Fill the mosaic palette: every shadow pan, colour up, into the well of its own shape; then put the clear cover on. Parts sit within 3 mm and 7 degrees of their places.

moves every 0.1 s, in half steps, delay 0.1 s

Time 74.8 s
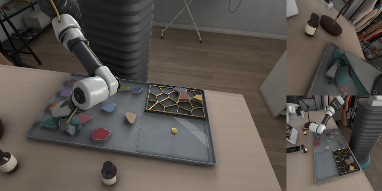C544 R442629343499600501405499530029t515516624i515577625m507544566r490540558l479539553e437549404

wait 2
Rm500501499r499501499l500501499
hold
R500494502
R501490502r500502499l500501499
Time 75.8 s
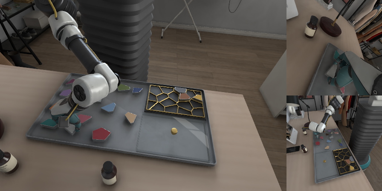C544 R442626343499600500405499530029t515516624i515577625m507545563r490543556l478542550e435547404

R525456506500478500500
R543460511500464500500
R556468516500454500500
R566476516500444500500
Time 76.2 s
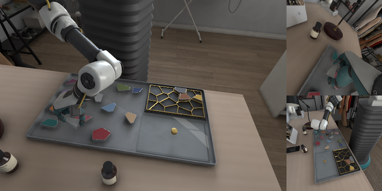C544 R447619344499600500401499513029t515516624i515577625m507545563r490543556l478542550e429541402

R574484518500436500500
R576490519500434500500
R578496519500434500500
R576498519500434500500
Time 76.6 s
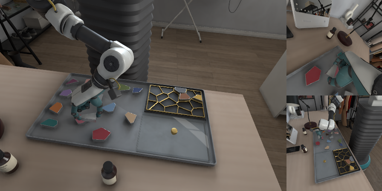C544 R461617347499600500404499471029t515516624i515577625m507545563r490543556l478542550e428545406

R576498519500432500500
R578498517500432500500
R578498517500432500500
R578498517500432500500
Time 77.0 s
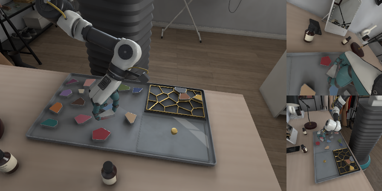C544 R476617350499600500426499432029t515516624i515577625m507545563r490543556l478542550e429553414

R576498519500434500500
R576498519500434498500
R576498519500434498500
R574498516500432500500
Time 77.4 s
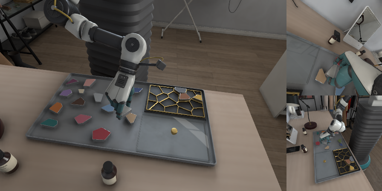C544 R491617354500600500463500407029t515516624i515577625m507545563r490543556l478542550e432559420

R576498517500432500500
R576498517500432500500
R576496519500434498500
R576496519500432498500
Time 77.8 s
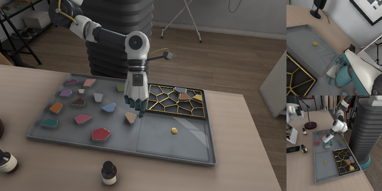C544 R505617357499600500508500400029t515516624i515577625m507545563r490543556l478542550e434562423

R576498519500434500500
R576498517500434500500
R578498517500432500500
R576498517500432500500
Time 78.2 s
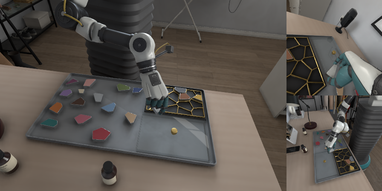C544 R520617360500600500551500414029t515516624i515577625m507545563r490543556l478542550e438564424

R574498518500432500500
R574496518500434500500
R574496516500434500500
R568500515500438500500
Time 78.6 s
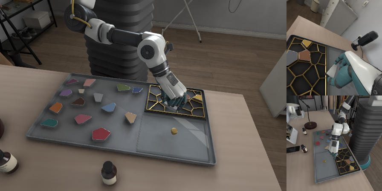C544 R535617363500600500583500445029t515516624i515577625m507545563r490543556l478542550e447565422

R560506515500444500500t499512498
R549512512500456500500
R537518509500468500500
R523518508500478500500
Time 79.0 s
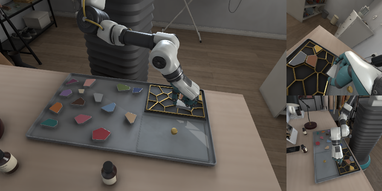C544 R546619365500600500597500476029t514516624i515577625m507545563r490543556l478542550e459565419

R513514505500486500500t502512499
hold
hold
hold
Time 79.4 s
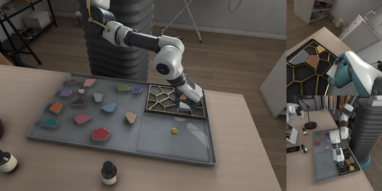C544 R549622366500600500599500485029t514516624i515577625m507545563r490543556l478542550e464565419

hold
hold
R500498502
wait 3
R500506502500500498500
R500514500
R500518500
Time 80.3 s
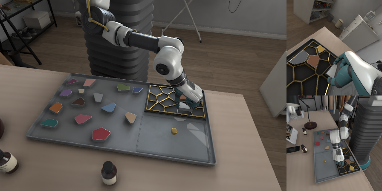C544 R549623366500600500599500485029t514516624i515577625m507545563r490543556l478542550e464566419

R500514500
R500508502
R500504502
hold
